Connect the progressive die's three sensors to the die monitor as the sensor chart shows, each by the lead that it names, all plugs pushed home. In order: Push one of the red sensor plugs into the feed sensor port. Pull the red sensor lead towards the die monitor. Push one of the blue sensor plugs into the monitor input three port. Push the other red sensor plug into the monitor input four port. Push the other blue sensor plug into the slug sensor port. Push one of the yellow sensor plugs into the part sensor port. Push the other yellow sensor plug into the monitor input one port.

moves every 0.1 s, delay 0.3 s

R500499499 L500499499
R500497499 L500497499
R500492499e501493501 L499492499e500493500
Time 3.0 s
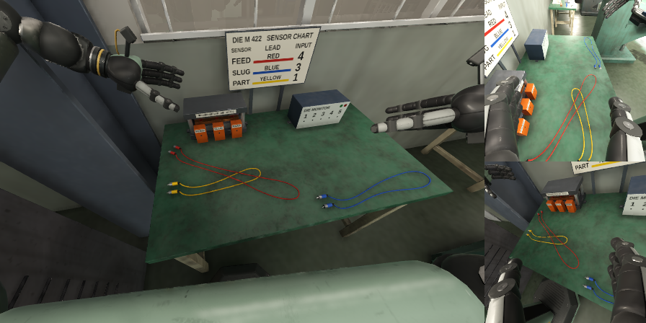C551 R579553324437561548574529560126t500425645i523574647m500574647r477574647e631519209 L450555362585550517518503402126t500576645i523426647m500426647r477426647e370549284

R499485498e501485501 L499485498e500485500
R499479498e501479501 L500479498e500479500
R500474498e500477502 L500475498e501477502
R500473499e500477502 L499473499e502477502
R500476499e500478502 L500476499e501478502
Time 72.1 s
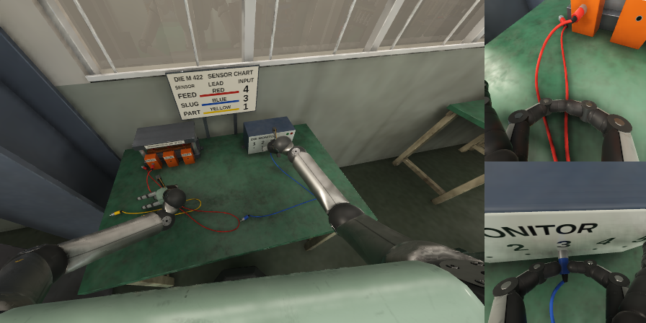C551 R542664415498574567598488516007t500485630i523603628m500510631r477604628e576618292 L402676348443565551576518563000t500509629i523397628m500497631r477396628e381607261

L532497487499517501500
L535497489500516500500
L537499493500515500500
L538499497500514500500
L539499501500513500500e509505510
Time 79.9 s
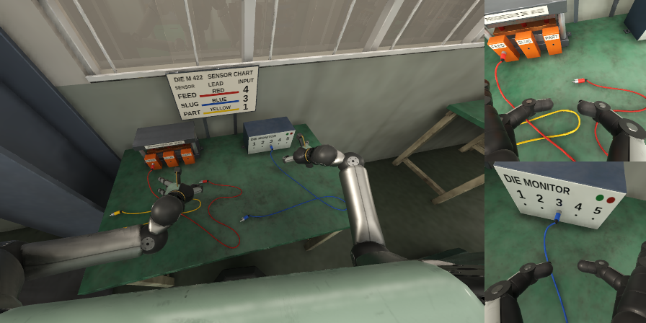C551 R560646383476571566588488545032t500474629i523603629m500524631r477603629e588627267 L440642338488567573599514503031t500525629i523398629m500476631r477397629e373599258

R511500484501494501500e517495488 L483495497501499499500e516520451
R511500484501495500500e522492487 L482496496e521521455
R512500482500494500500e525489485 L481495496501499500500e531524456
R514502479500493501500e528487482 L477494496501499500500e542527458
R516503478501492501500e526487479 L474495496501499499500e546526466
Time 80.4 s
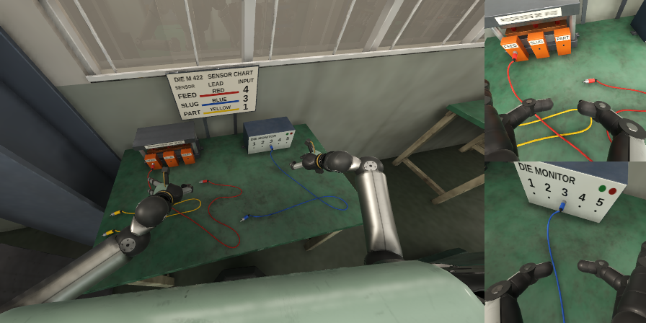C551 R565646376470571564584488553032t500474629i523603629m500524631r477603629e595626262 L432640336488567574599513503031t500525629i523398629m500476631r477397629e377611230

R517503477501492501500e523487479 L473496495e540520479
R518504474501490501500e526483477 L469496493500498500500e525512491
R522506468501487502500e526482474 L461497492500498499500e505502497
R524508465501485502500e524480475 L458498490500498498500
R522508467501486502500e524477479 L460498490
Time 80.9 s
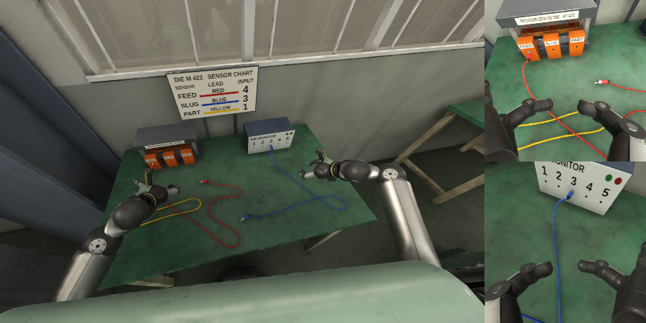C551 R572647366461570560576487563032t500474629i523603629m500524631r477603629e609619251 L420638334489566574599512505031t500525629i523398629m500476631r477397629e397623210

R517507474501488501500e519480486 L468498493500498499500
R512505483500492501500 L478499495
R507503490500495501500 L487499497
hold
hold
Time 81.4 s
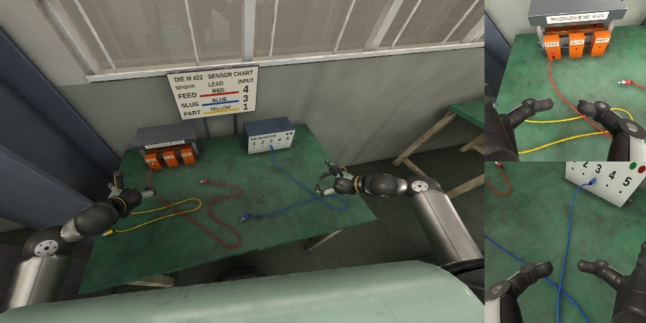C551 R584651348445567550558487581032t500474629i523603629m500524631r477603629e621608239 L399637330487566574599509509031t500525629i523398629m500476631r477397629e394620207

hold
hold
B500501505
B501503515
B501504527
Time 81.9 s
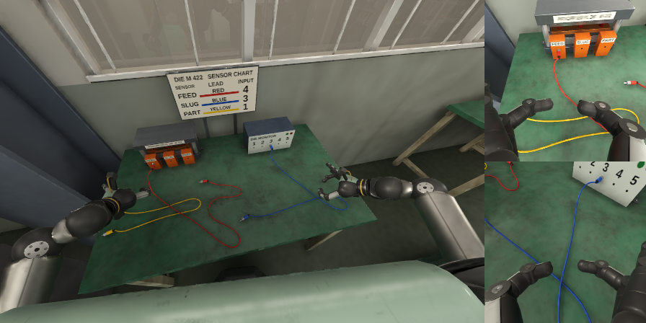C551 R586652345442567547554488583032t500474629i523603629m500524631r477603629e622606238 L396637329487566574599509509031t500525629i523398629m500476631r477397629e392619206

B502506538
B502508548
B502510557
B502511564
B503512570
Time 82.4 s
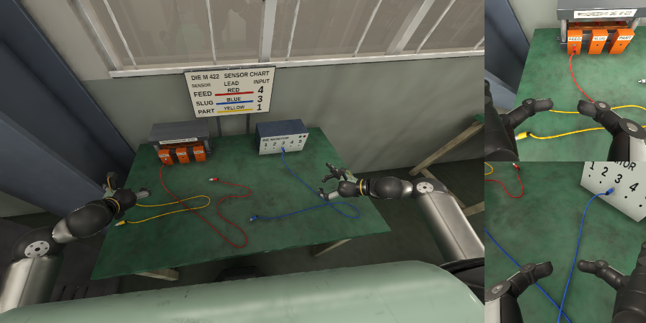C551 R586652346442567547554488583032t500474629i523603629m500524631r477603629e623607236 L396637329487566574599509509031t500525629i523398629m500476631r477397629e392619208

B503513574
B503513577
B502513577
B502513577
B503512573
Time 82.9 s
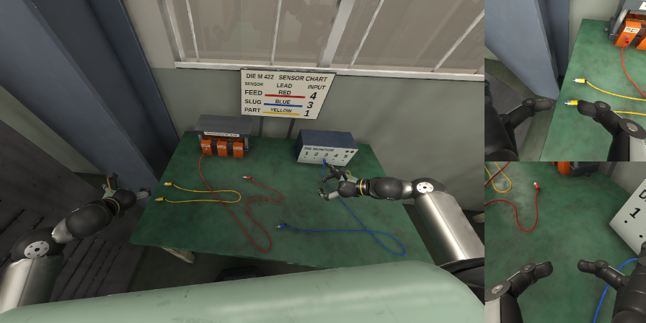C551 R586652345442567547554488583032t500474629i523603629m500524631r477603629e624606235 L396637329487566574599509509031t500525629i523398629m500476631r477397629e393619208

B503511567
B502511561
B502510554
B502507544
B501505533
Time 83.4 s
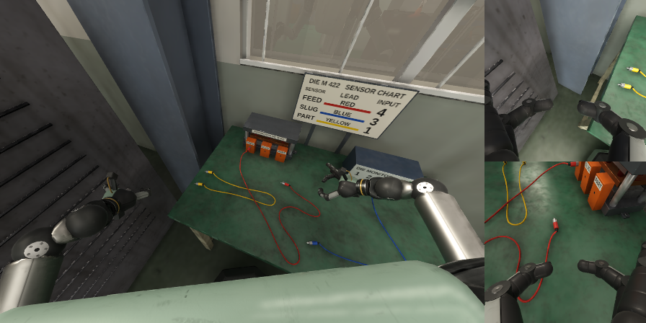C551 R586652345442567547554488583032t500474629i523603629m500524631r477603629e624606235 L396637329487566574599509509031t500525629i523398629m500476631r477397629e393619208

B501504522
B501502512
R500499499
hold
hold
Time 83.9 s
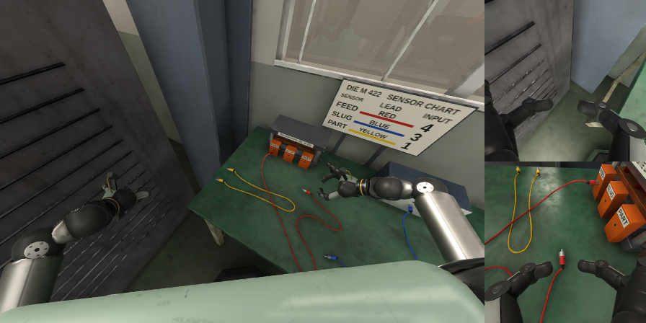C551 R586652346442567547554488583032t500474629i523603629m500524631r477603629e623606238 L396637329487566574599509509031t500525629i523398629m500476631r477397629e393619206

hold
hold
R499501499500502500500
R498504498500503500500
R497509497500505500500
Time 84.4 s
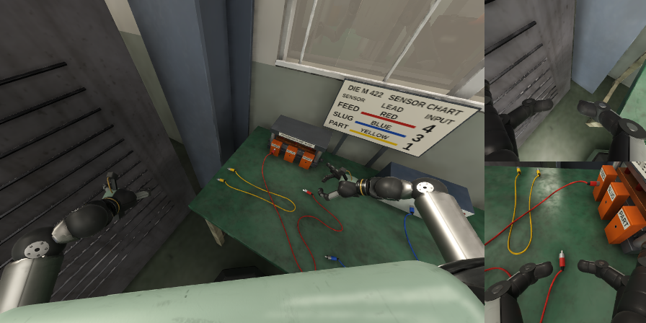C551 R586652345442567547554488583032t500474629i523603629m500524631r477603629e622607238 L396637329487566574599509509031t500525629i523398629m500476631r477397629e392619206

R496514496500506500500
R496518497500506500500
R497521497500505500500
R498520498500503500500
R499517499500502500500
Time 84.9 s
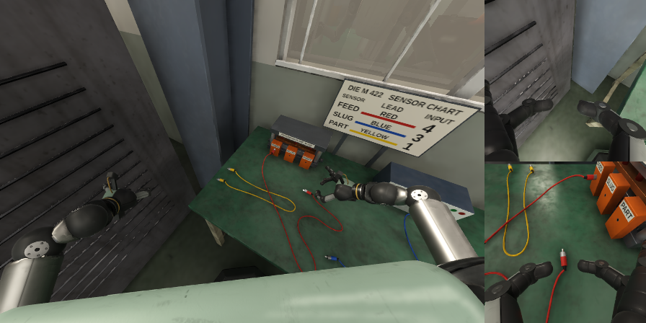C551 R585657345446567552561488579032t500474629i523603629m500524631r477603629e619610235 L396637329487566574599509509031t500525629i523398629m500476631r477397629e392619206

R500512499
R500507499
R499503499
hold
R500499499
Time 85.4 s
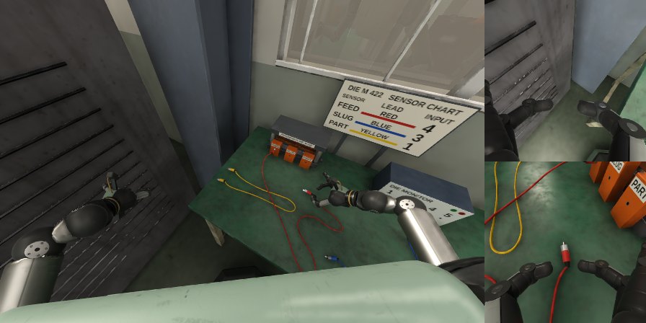C551 R584667344448567554564488576032t500474629i523603629m500524631r477603629e615613232 L396637329487566574599509509031t500525629i523398629m500476631r477397629e392619206

hold
R499499500
R497502504501498499500
R494505508501495499500
R492508511500494500500
R491510511500494500500
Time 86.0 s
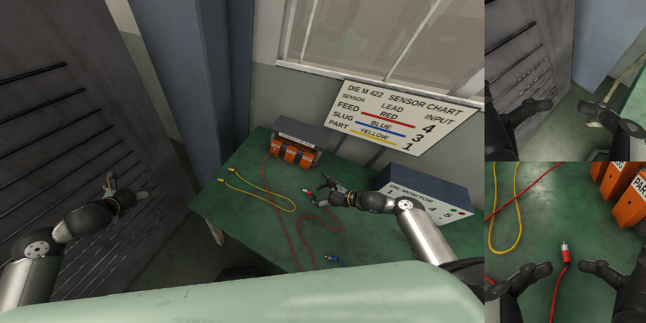C551 R584667345448567554564488576032t500474629i523603629m500524631r477603629e615614232 L396637329487566574599509509031t500525629i523398629m500476631r477397629e392619206

R494511506500496500500
R498510501
R500507499
R500504499
hold
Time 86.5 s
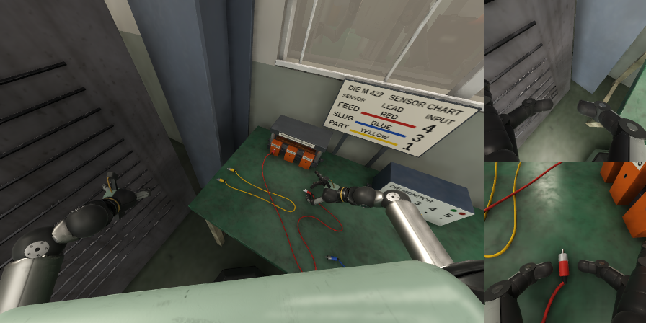C551 R580673350444567549557488581032t500474629i523603629m500524631r477603629e615615241 L396637329487566574599509509031t500525629i523398629m500476631r477397629e392619205

hold
hold
R500500499t500506500m500496500
R500502499t500507500m500495500
R500503499m500495500
R500502499m500495500
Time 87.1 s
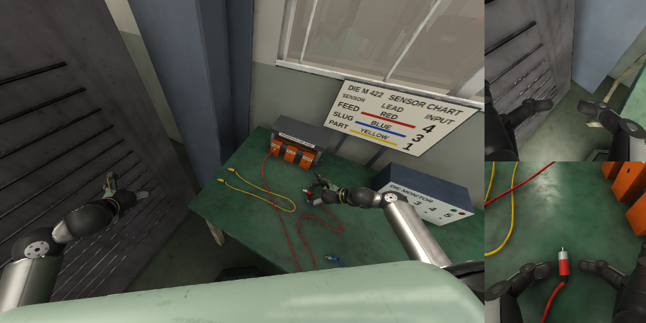C551 R580674350444567549557488581032t500474629i523603629m500524631r477603629e614615241 L396637329487566574599509509031t500525629i523398629m500476631r477397629e392619206

R500503499m500495499
Rt500502500m500495499
Rm500495500
Rt500503500m500495500
Rt500503501m500495500
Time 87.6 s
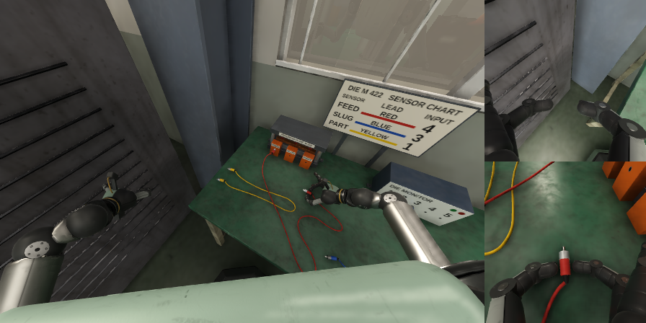C551 R580675350444566549557488581017t500481628i523603629m500516631r477603629e614615242 L396637329487566574599509509031t500525629i523398629m500476631r477397629e393619206

Rt500503501m500495500
Rt500499501m500499500
Rt500506497i500497502m500489493r500497503
Rt500513492i500494505m500478484r500495505
Rt500518488i500494505m500473477r500494505
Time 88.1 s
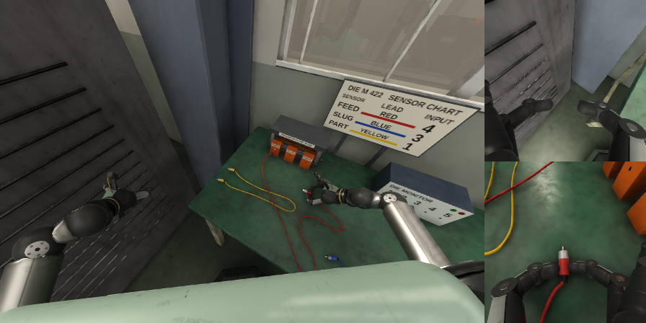C551 R580675350444566549557488581010t500484628i523603629m500511631r477603629e614615242 L396637329487566574599509509031t500525629i523398629m500476631r477397629e393619206

Ri500494505r500494505
Rt500519488i500494505m500471477r500494505
Ri500493505r500494505
Ri500493504
Ri500507494r500502498
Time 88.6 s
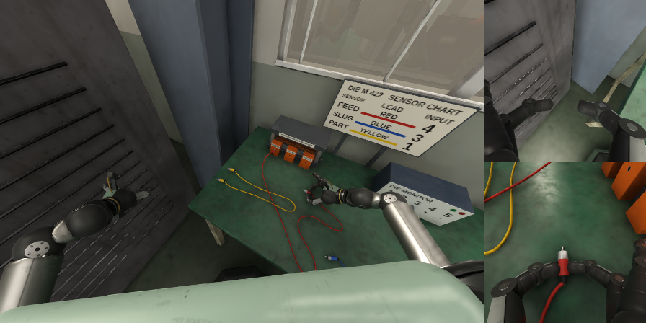C551 R581675350444567550557487581008t500484628i523596635m500510630r477601631e614615242 L396637329487566574599509509031t500525629i523398629m500476631r477397629e393619206

Ri500514489r500505496
Rr500506494
Rr500505495
Rr500499500
Rr500499501
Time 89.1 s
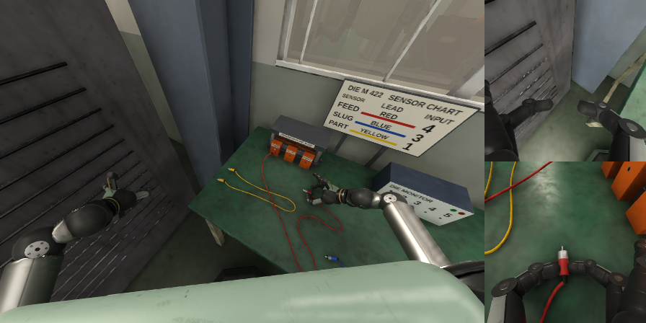C551 R581675350444566550557487581007t500485628i523600631m500510631r477604628e614615242 L396637329487566574599509509031t500525629i523398629m500476631r477397629e393619206

Rr500499501
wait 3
R499499499
R499495498
R502488498500501500500
R506481496500502500500
R513478492499505501500
R522479488498509501500
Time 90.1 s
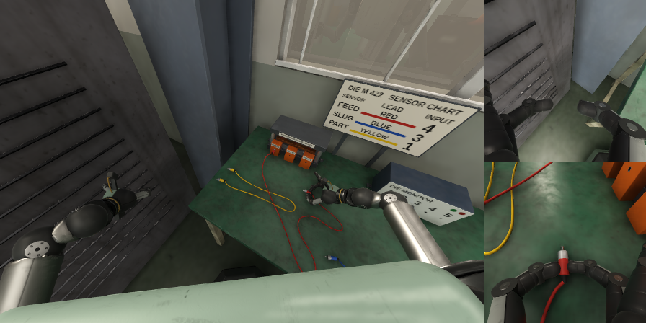C551 R580675350444567549557488581007t500485628i523604628m500510631r477602630e614615241 L396637329487566574599509509031t500525629i523398629m500476631r477397629e392619206

R532481483498514502500
R539483479498517503500
R542486477497517503500
R543487477497518503500
R544489478497519503500
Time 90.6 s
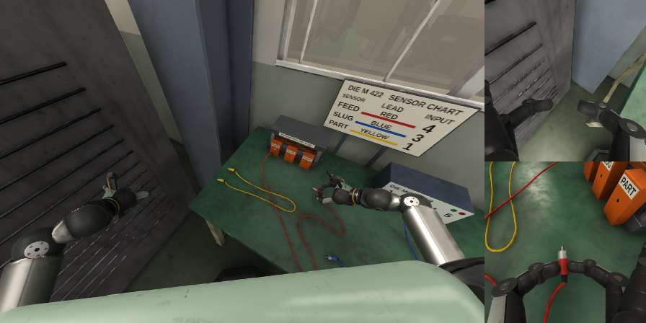C551 R588665346449567554565490575007t500485629i523604628m500510631r477602630e617612232 L396637329487566574599509509031t500525629i523398629m500476631r477397629e392619206

R544490478497518503500
R543492477498518503500
R543493477498519503500
R542494477498518503500
R543495477499518503500
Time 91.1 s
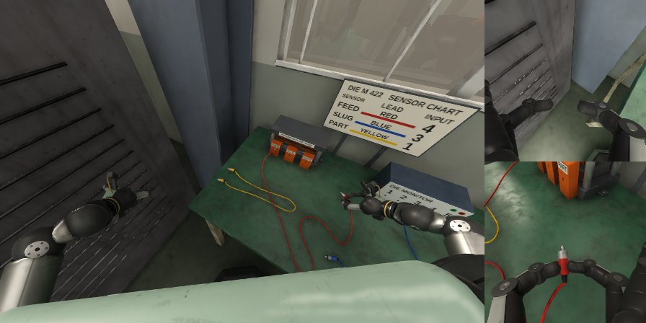C551 R612658334465568565587498549007t500485629i523604628m500510631r477602630e615609216 L396637329487566574599509509031t500525629i523398629m500476631r477397629e392619206

R543496478499518503500
R543497478499518503500
R543499478499518504500
R543501477499519504500
R543501478500519503500
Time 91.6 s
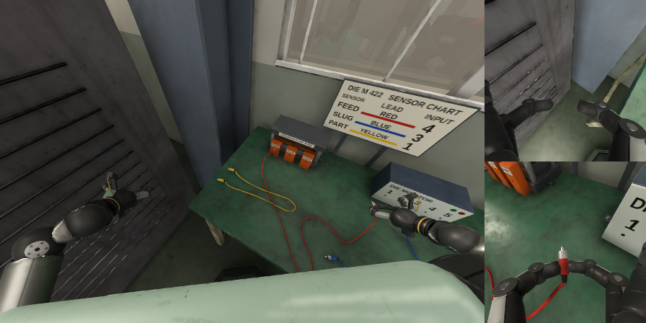C551 R639655320487568572599506512007t500485629i523604628m500510631r477602630e610608206 L396637329487566574599509509031t500525629i523398629m500476631r477397629e392619206

R543502478500518503500
R542504478500518504500
R542505480501518503500
R537507486501517503500
R531509493500515503500
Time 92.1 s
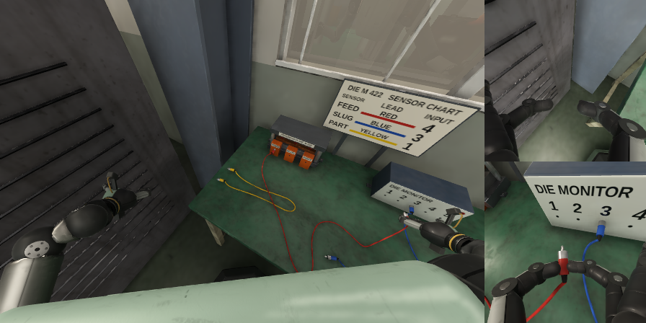C551 R664656308506569572597514478007t500485629i523604628m500510631r477602630e608608203 L396637329487566574599509509031t500525629i523398629m500476631r477397629e392619206

R525510501500512502500
R519512509501510501500
R513512513500508500500
R508510514500506500500
R505506510500504500500
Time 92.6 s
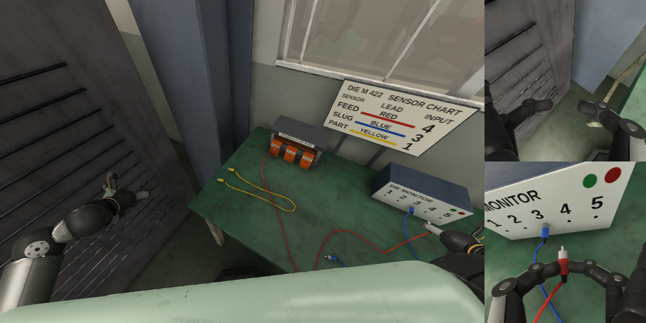C551 R683660303522569569585521452007t500485629i523604628m500510631r477602630e609609207 L396637329487566574599509509031t500525629i523398629m500476631r477397629e392619206

R502504505500503501500
R501501502
hold
hold
hold
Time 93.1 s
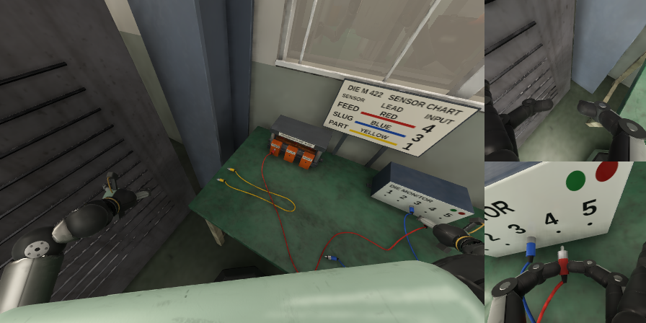C551 R688665308528569567579523443007t500485629i523604628m500510631r477602630e609612213 L396637329487566574599509509031t500525629i523398629m500476631r477397629e392619206

hold
R501498502499499500500
R502497504498498501500
R503496507497497502500
R504495509496496502500
R505496509
R504497507499499501500
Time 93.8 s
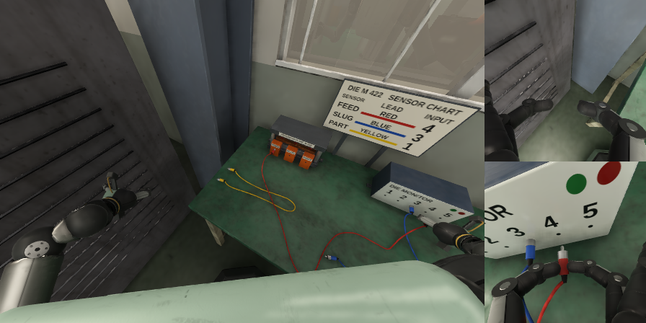C551 R689665309527570566579522444007t500485629i523604628m500510631r477602630e611611215 L396637329487566574599509509031t500525629i523398629m500476631r477397629e392619206

R503498506
R504498506
R504499506
R505498507
R506498509
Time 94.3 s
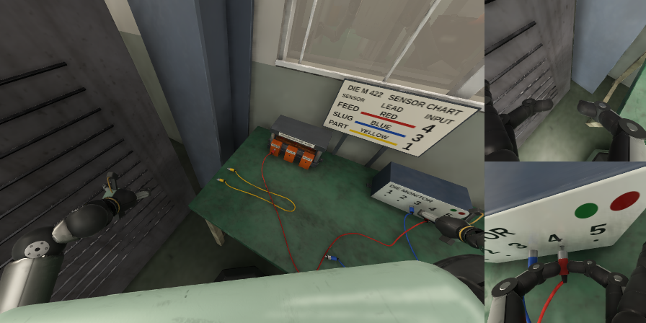C551 R691664314523573564581522446007t500485629i523604628m500510631r477602630e617608220 L396637329487566574599509509031t500525629i523398629m500476631r477397629e392619206

R507498510
R507498510
R506498509
hold
hold
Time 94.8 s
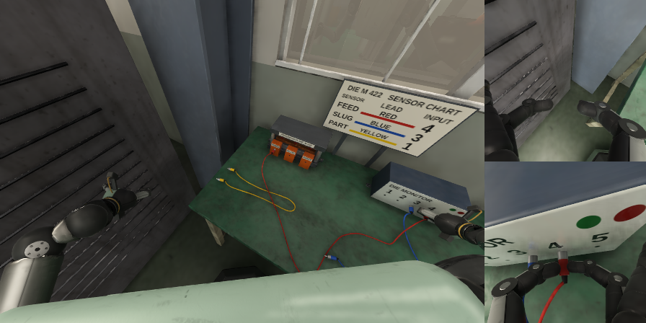C551 R693664317522573564581522446007t500485629i523604628m500510631r477602630e619607223 L396637329487566574599509509031t500525629i523398629m500476631r477397629e393619207

hold
R503498505
R502498502
R500498500
R499498498
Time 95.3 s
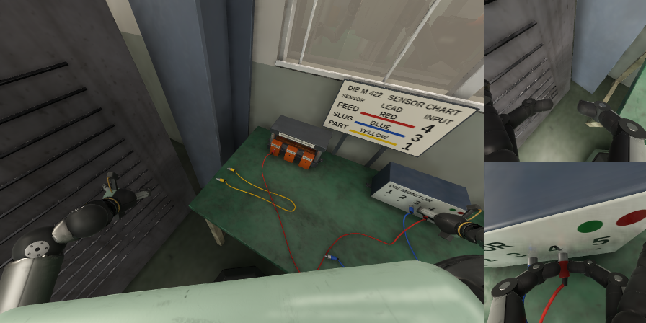C551 R693664317522574564581522446007t500485629i523604628m500510631r477602630e620607224 L396637329487566574599509509031t500525629i523398629m500476631r477397629e393619207

R498498498
hold
hold
Rt500510494m500483489
Rt500500499m500499500
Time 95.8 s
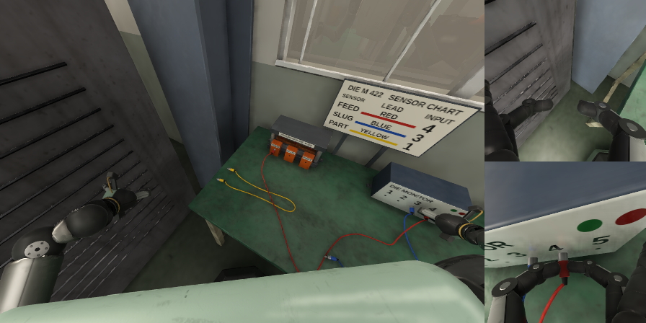C551 R692664316523573564581522446007t500485629i523604628m500510631r477602630e618607222 L396637329487566574599509509031t500525629i523398629m500476631r477397629e392619206

Rt500499500m500501500
hold
Rt500498500m500501500
Rt500498500m500501500
Rt500495500m500506500
Rt500494500i500499500m500509499
Rt500496500i500499501m500507499
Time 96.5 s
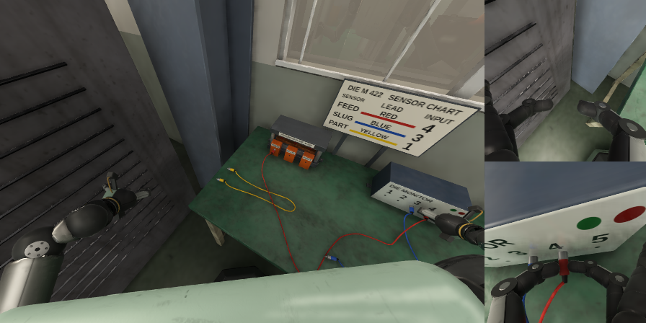C551 R692664316523573564581522446009t500484629i523604628m500511632r477602630e618607222 L396637329487566574599509509031t500525629i523398629m500476631r477397629e392619206

Rt500499500
hold
hold
R500497499
R500495499
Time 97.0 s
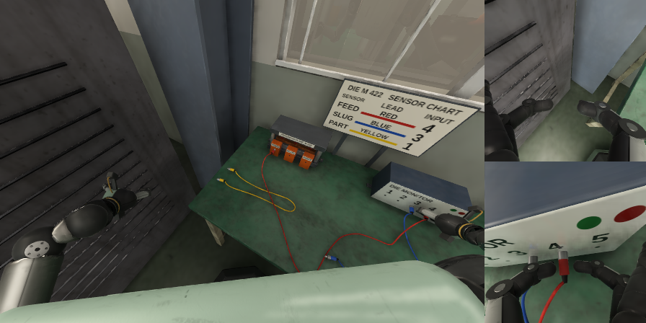C551 R692664316523573564581522446022t500479629i523603629m500519631r477602630e618607222 L396637329487566574599509509031t500525629i523398629m500476631r477397629e392619206

R500491497e503495496
R500486495
R497481492500499500500
R493478488500498500500
R486477485500495499500
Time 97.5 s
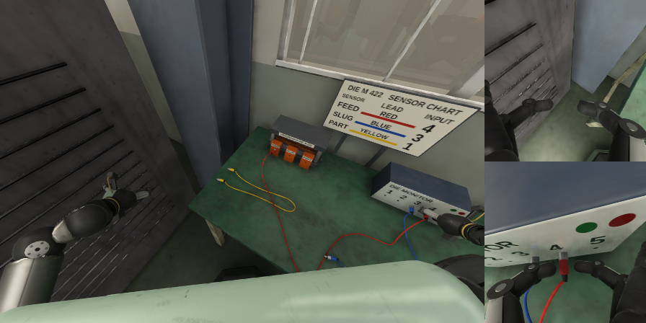C551 R693661315523573564581522446022t500479629i523603629m500519631r477602630e619607221 L396637329487566574599509509031t500525629i523398629m500476631r477397629e392619206

R477479484500491498500
R470484484500487498500
R464489484499483497500
R461492486500482497500
R461494486500481497500
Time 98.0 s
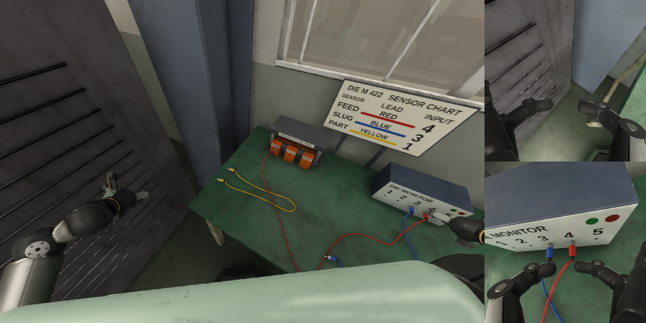C551 R685651308518573566587520454022t500479629i523603629m500519631r477602630e617605213 L396637329487566574599509509031t500525629i523398629m500476631r477397629e392619206

R461495486500481497500
R460496486501481497500
R461497487501482497500e493490479
R461498486501482498500e497482476
R460499486501481498500e496485479
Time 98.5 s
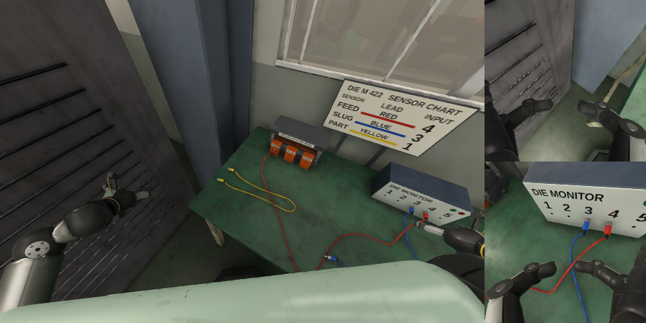C551 R663647300500573569598513486022t500479629i523603629m500519631r477602630e612603202 L396637329487566574599509509031t500525629i523398629m500476631r477397629e392619206

R460501486502481497500
R461501486502481497500
R461502486502482498500
R461503487502482498500
R461505487502481498500e497488488
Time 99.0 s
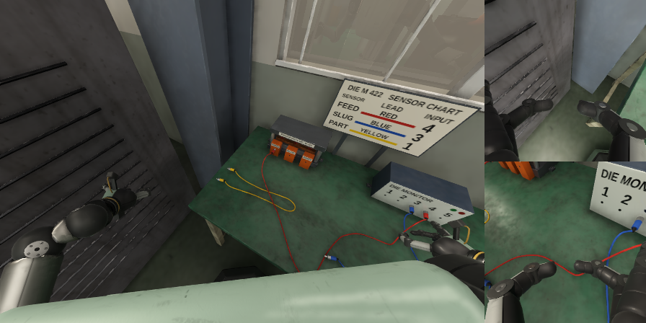C551 R641647293481572567598506521022t500479629i523603629m500519631r477602630e607598191 L396636329487566574599509509031t500525629i523398629m500476631r477397629e392619206

R462505487502482498500e500481486
R461506487503482498500e498486489
R461507487503482498500
R461508486503482498500
R461509486503482499500
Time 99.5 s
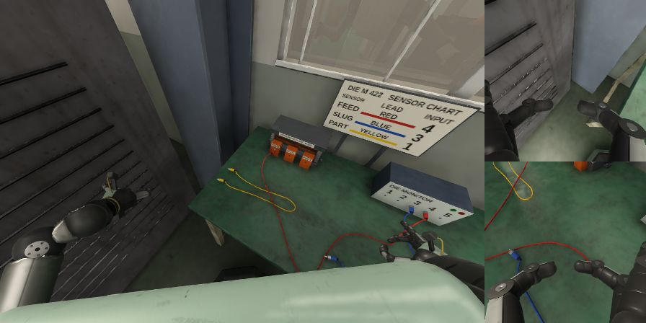C551 R620650286463571560585500553022t500479629i523603629m500519631r477602630e604593184 L396637329487566574599509509031t500525629i523398629m500476631r477397629e392619206

R461510487503481499500
R465513488503482499500
R470517490503482499500
R478519493503483499500
R486520496502486499500
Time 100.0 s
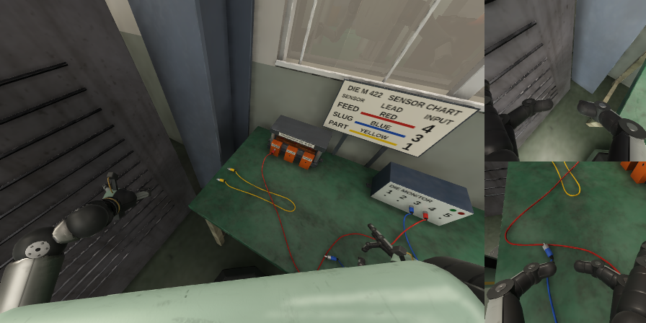C551 R598655278447570548562493578022t500479629i523603629m500519631r477602630e602590181 L396637329487566574599509509031t500525629i523398629m500476631r477397629e393619206

R494517497501490500500
R498512499501493500500
R499507500501496500500
R500503500
hold
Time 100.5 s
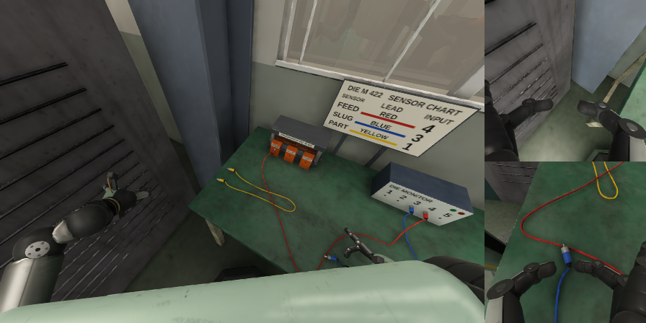C551 R589665275437568536540489591022t500479629i523603629m500519631r477602630e606592185 L396637329487566574599509509031t500525629i523398629m500476631r477397629e393619206

hold
R496502503500502500500t500499500m500501500
R492504507500505500500t500496500m500505500
R490507510500507499500t500495500
R489509511500508499500
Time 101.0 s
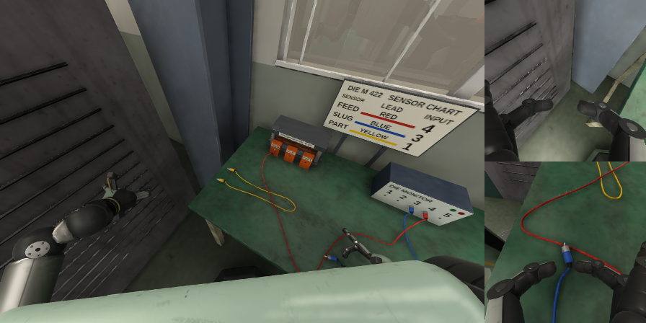C551 R589667276436568536538488592022t500479629i523603629m500519631r477602630e608593187 L396637329487566574599509509031t500525629i523398629m500476631r477397629e393619206

R492511507500506500500
R497512502
R500511500
R500509500
R500506500
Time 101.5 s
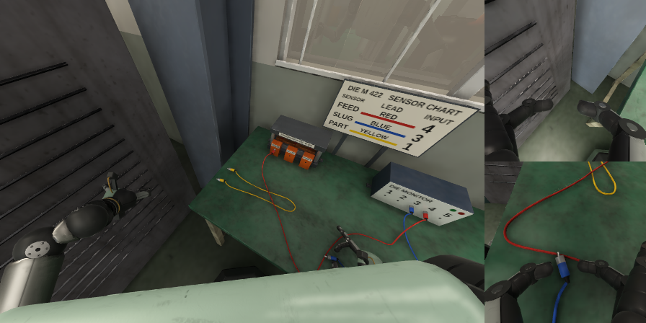C551 R585672280441568542548488587031t500475629i523603629m500524631r477602630e602598186 L396637329487566574599509509031t500525629i523398629m500476631r477397629e393619206

R500503499
hold
Rr500501499
hold
Rr500501499
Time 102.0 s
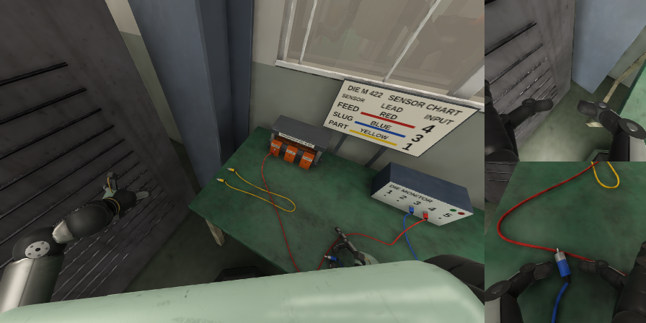C551 R585675280441568543548488587032t500474629i523603629m500524631r477602630e601599187 L396637329487566574599509509031t500525629i523398629m500476631r477397629e393619206

Rt500502501m500498500
R500501500t500505500m500495500
R500503500t500505500m500495500
R500503500t500504500m500495500
R500504500t500503500m500495500
R500504500m500495500
Rt500502501m500495500r500499501
R501504501t500503501m500495500r500499501
Rt500503501m500495500
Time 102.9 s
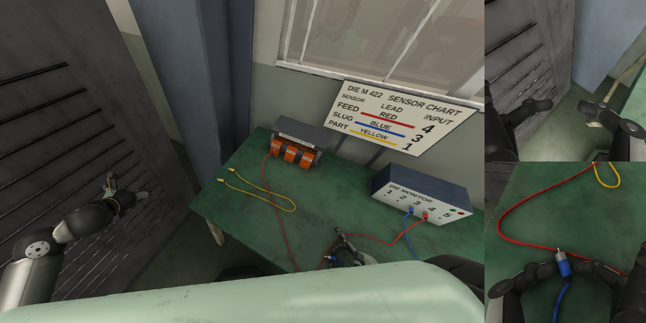C551 R585676280441568543548487587022t500479629i523603629m500519631r477603629e601600187 L396637329487566574599509509031t500525629i523398629m500476631r477397629e393619206

R501504501t500504501m500495500
Rt500504501m500495500
Rt500503499m500494496
Rt500510495i500497503m500482488r500496504
Rt500517489i500494505m500473478r500493506
